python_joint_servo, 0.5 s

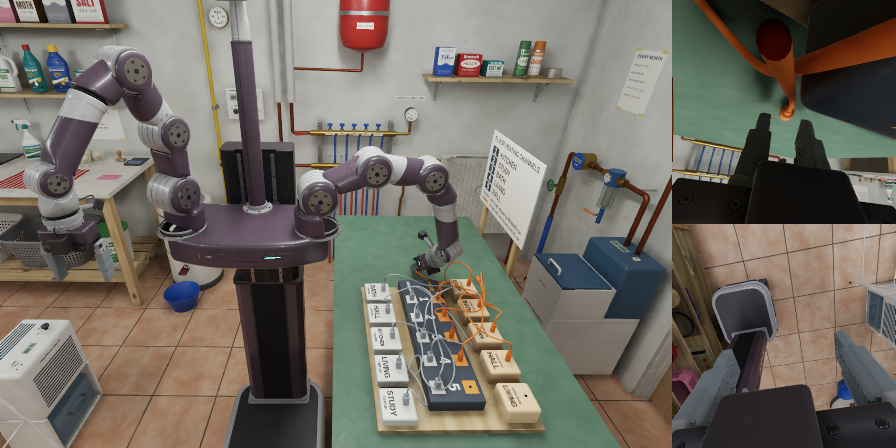R joints 31 -3 15 127 0 41 -31, 284 -323 319, 0 0 -100, 0 -100 0, 94. L joints 99 66 22 77 -65 47 -19, -145 542 34, -63 -23 -74, 34 -94 -1, 27. Torso joints 893. Base. Camera 965 224 823, -88 1 -48, 1 100 1
right.servo_j([0.544, -0.054, 0.262, 2.216, 0.000, 0.716, -0.544])
right.gripper.move(0.094)
left.servo_j([1.724, 1.143, 0.392, 1.349, -1.135, 0.819, -0.336])
left.gripper.move(0.027)
torso.move(0.893)
base.move(0.000, 0.000, 0.000)

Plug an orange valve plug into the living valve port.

left.servo_j([1.735, 1.175, 0.395, 1.323, -1.154, 0.812, -0.329])
left.gripper.move(0.000)
